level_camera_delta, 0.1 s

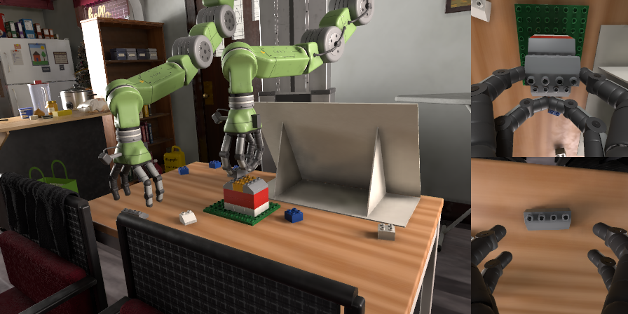R -275 305 821, 0 100 0, -86 0 50, 100, tips 19 -58 146, 18 58 146, -18 57 147, -18 -57 147. L 10 239 802, 0 100 0, 62 0 78, 56, tips 19 39 146, 18 -33 146, -18 -6 139, -18 4 139. Base. Camera 358, -2 25 97, 100 6 0

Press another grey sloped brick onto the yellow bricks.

R500500500500500500499t500501500i500500500m500500499r500500499 L500502500500500500485t500461487i500551475m500520488r500480488 B500500500
